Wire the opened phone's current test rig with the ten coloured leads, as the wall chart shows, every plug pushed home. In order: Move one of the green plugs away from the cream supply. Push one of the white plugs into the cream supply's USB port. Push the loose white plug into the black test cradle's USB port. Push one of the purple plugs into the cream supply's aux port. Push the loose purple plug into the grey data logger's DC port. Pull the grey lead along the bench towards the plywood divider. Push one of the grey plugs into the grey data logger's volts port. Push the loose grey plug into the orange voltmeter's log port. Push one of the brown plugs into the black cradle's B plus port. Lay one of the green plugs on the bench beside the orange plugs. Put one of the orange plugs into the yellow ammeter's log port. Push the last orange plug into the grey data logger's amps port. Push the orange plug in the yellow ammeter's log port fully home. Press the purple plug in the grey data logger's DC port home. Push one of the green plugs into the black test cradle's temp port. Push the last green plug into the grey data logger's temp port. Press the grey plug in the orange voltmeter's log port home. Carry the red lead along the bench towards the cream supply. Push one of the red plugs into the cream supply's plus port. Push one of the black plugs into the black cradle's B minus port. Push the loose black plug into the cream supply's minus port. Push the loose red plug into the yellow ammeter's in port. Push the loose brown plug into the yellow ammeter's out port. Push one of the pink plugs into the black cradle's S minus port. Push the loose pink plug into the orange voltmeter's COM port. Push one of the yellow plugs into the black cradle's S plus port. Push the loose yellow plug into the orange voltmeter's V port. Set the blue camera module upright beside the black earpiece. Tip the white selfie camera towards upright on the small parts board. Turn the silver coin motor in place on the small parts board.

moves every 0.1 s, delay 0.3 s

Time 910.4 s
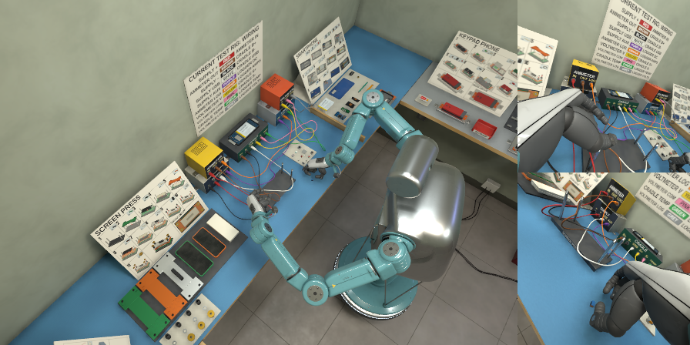C558 R568862466498600495408500540010t518529607i518564608m506543574e628794519 L510828425551547572581500442011t515472625i515434625m506457574e553828325

R500500499510501496500
R499500499508501496500
R499500499505501497500
R500500500502500499500
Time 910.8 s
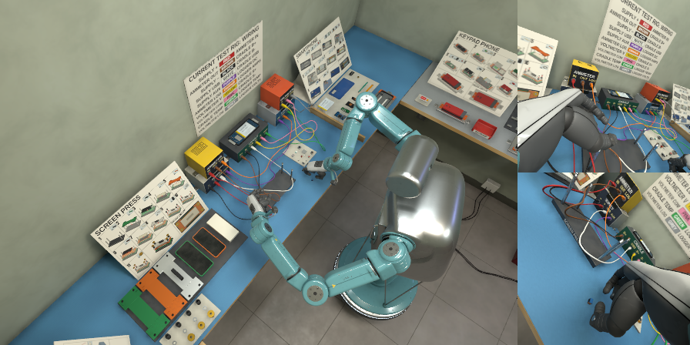C558 R569862467506599515409500542010t518529607i518564608m506543574e620791512 L510828425551547572581500442011t515472625i515434625m506457574e553828325

hold
hold
R500500499502500499500
R500501499504499499500
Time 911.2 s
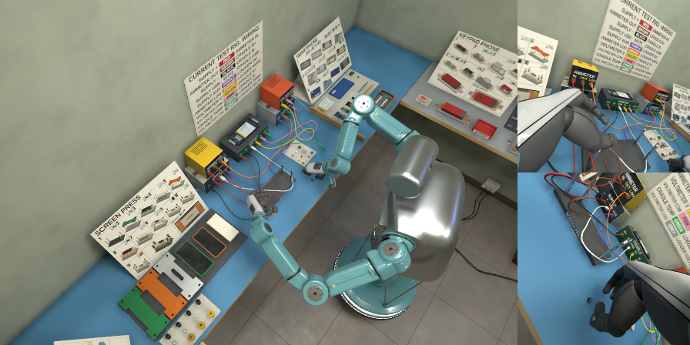C558 R569862467509598519410500543010t518529607i518564608m506543574e618791510 L510827425551547572581500442011t515472625i515434625m506457574e553828325

R500502499508498498500
R500503499511497496500
R500504499514497495500
R500504499516496495500
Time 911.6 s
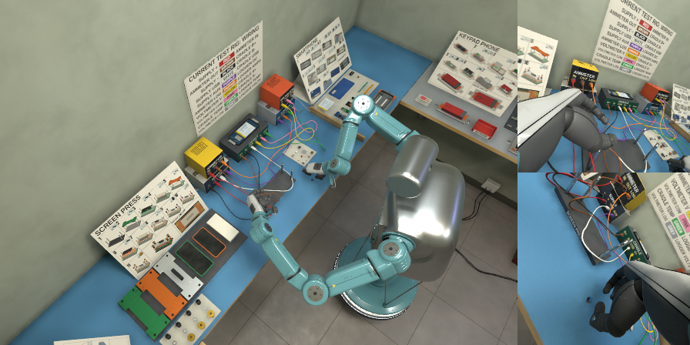C558 R569862467510597523409499542010t518529607i518564608m506543574e615790507 L510828425551547572581500442011t515472625i515434625m506457574e553828325

R500505499517496494500
R500505499517496494500
R500505499515496495500
R501504499513497496500
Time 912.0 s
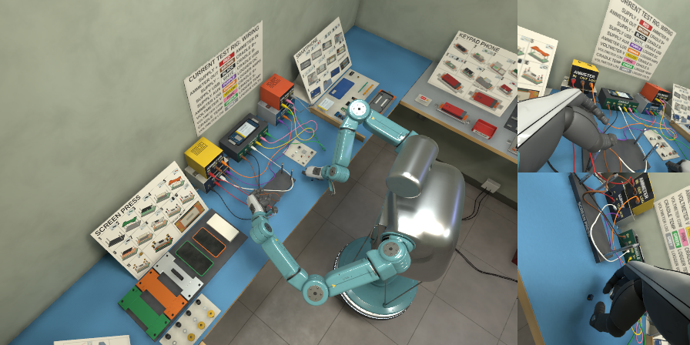C558 R569864467515589543407497537010t518529607i518564608m506543574e608790498 L510828425551547572581500442011t515472625i515434625m506457574e553828325

R500503499509498497500
R500502499506499498500
hold
hold
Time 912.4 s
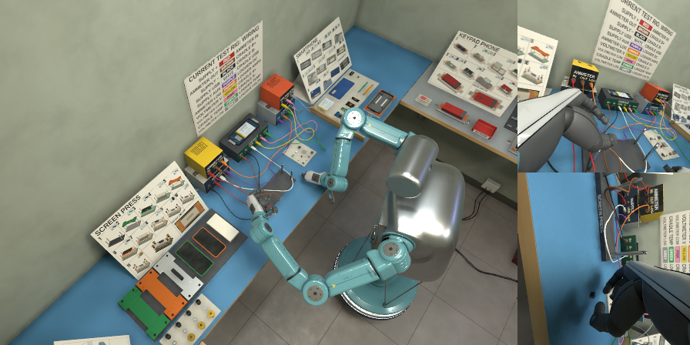C558 R569865468518577562405497532010t518529607i518564608m506543574e603791489 L510828425551547572581500442011t515472625i515434625m506457574e553828325

hold
R500503500500499500500
R500505500
R500506500500499500500
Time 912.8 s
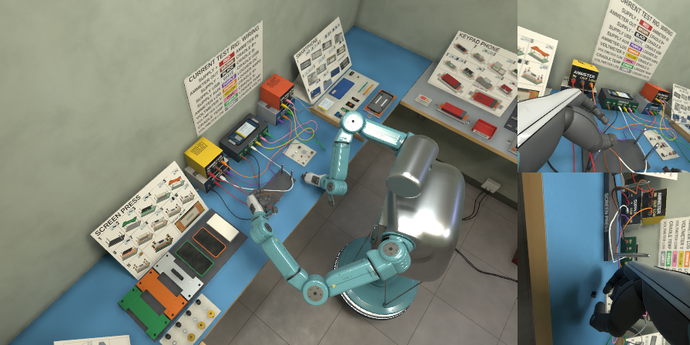C558 R569865468519574564405497531010t518529607i518564608m506543574e602791488 L510827425551547572581500442011t515472625i515434625m506457574e553828325

R500506500
R500507500500499500500
R500506500
hold
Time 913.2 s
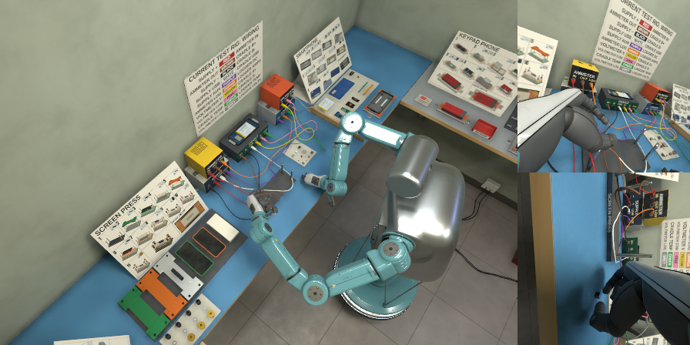C558 R569868468518574565405497530010t518529607i518564608m506543574e602792488 L510828425551547572581500442011t515472625i515434625m506457574e553828325

hold
R500501501t500503500i500497500
Rt500505500i500495500
hold
Ri501495500
Rt501502500i501495500
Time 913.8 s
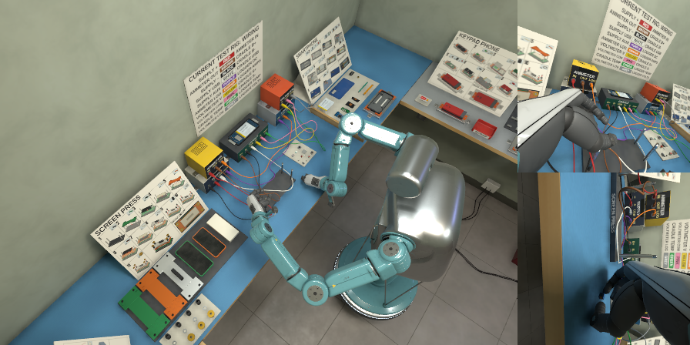C558 R569869468518574565404497529007t517531606i518563608m506543574e602793488 L510828425551547572581500442011t515472625i515434625m506457574e553828325

Ri501495500
Rt500502500i500495500
Rt500503500i500495500
Rt500499499i500499499
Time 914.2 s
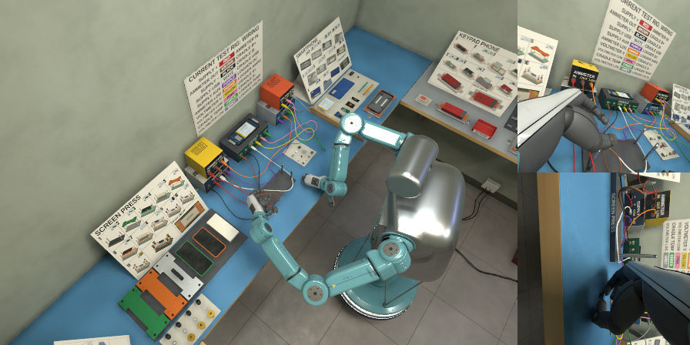C558 R569869468518574565404497529001t517535607i519558608m506543574e602793488 L510828425551547572581500442011t515472625i515434625m506457574e553828325

Rt501501498i501497498m500500498
Rm501500497
Rt501503498i501496498
Rt500503499m500500497
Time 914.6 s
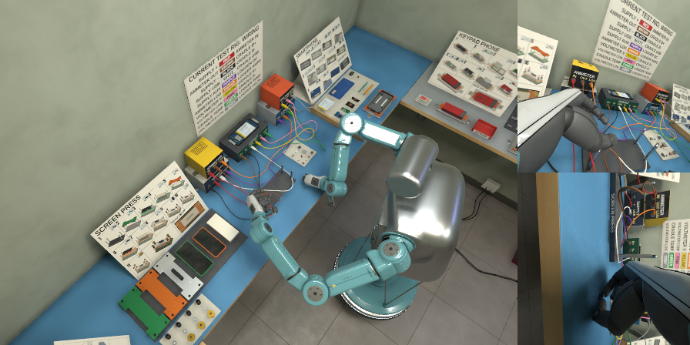C558 R569869468518574565404497529000t517535607i518557608m506543574e602793488 L510828425551547572581500442011t515472625i515434625m506457574e553828325

Rm500500497
Ri500497499m500500497
Rm500500497
Rm500500497
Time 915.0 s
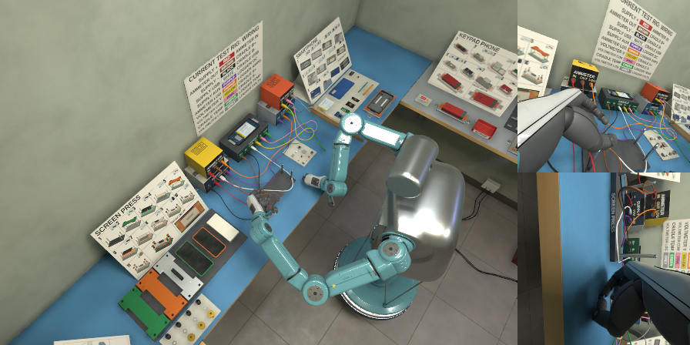C558 R569869468518574565404497529000t518535605i519556607m506543571e602793488 L510828425551547572581500442011t515472625i515434625m506457574e553828325

hold
R500499500
R500497500m500501498
R500496500
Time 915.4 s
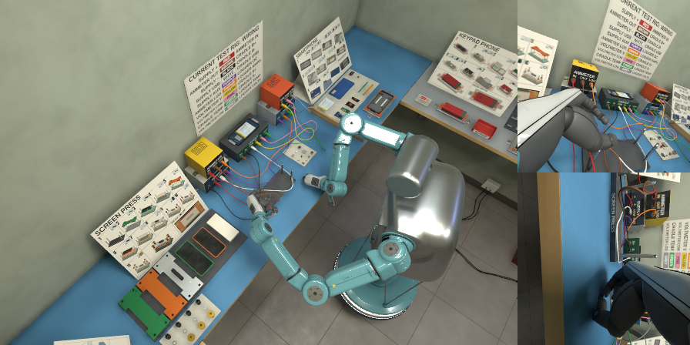C558 R569869468518574565404497529000t518535606i519555607m506543567e602793488 L510827425551547572581500442011t515472625i515434625m506457574e553828325

R500495500t500502500i500498499m500501500
R500495500m500500502
R500496500
Rm500500502
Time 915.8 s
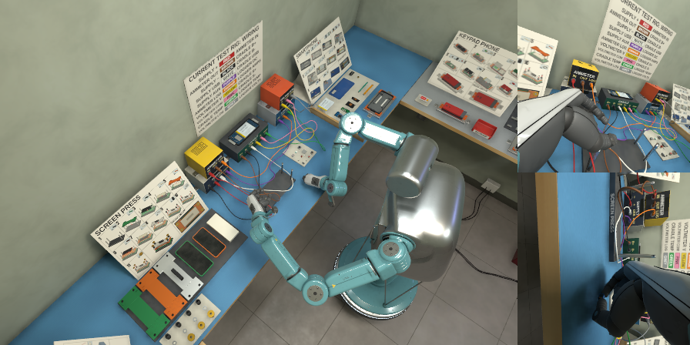C558 R569868468518574565404497529000t518535606i519555608m506544565e602792488 L510827425551547572581500442011t515472625i515434625m506457574e553828325

hold
hold
R498500501497501501500
R495500502493502502500
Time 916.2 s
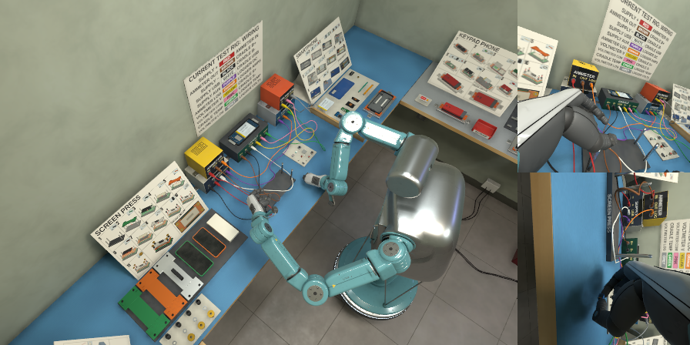C558 R569867468518574565404497529000t517535606i519555608m507544567e602791488 L510827425551547572581500442011t515472625i515434625m506457574e553828325

R494500504491503503500
R493500505490504504500
R493500505488505505500
R492500506487505505500
R492501507487506506500
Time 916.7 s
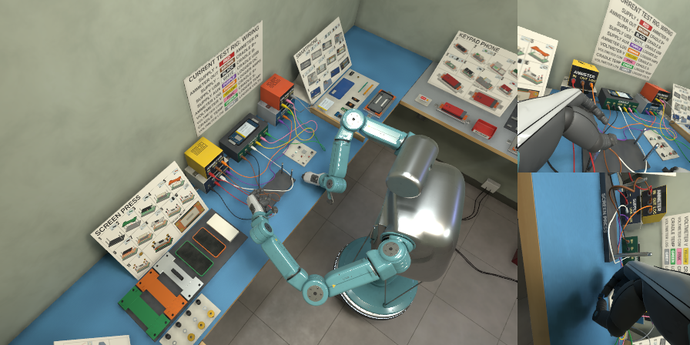C558 R567867469517582555406497534000t517535606i519555608m507544567e605791493 L510827425551547572581500442011t515472625i515434625m506457574e553828325

R492500508486506506500
R492500508486506507500
R492501509485506508500
R491501509485506508500
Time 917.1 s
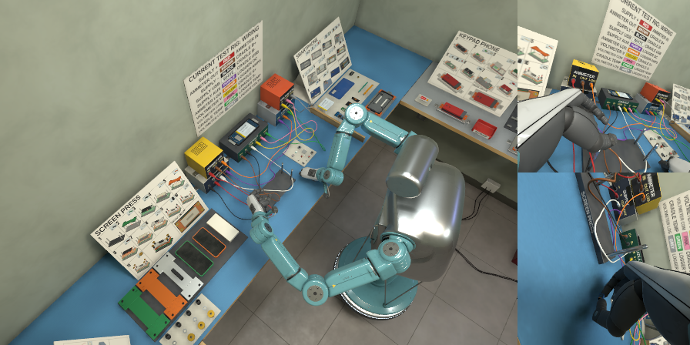C558 R564867471514591539409497541000t517535606i519555608m507544567e610792502 L510827425551547572581500442011t515472625i515434625m506457574e553828325

R491501510486506508500
R491500510486506509500
R492501510486506509500
R492501510487506509500
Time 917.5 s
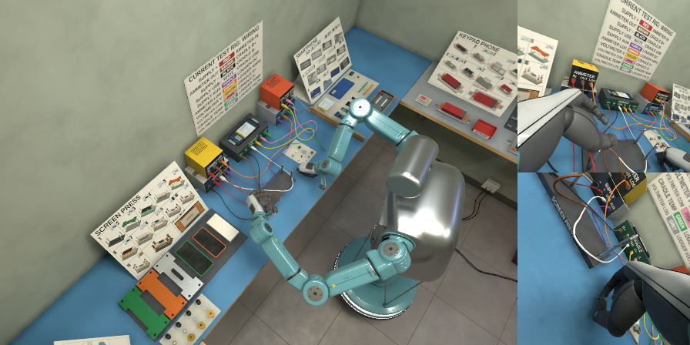C558 R560868473506598518413497550000t517535606i519555608m507544567e618795510 L510828425551547572581500442011t515472625i515434625m506457574e553828325

R492501510488506508500
R493501511489505508500
R493500511490505508500
R494501510491505507500
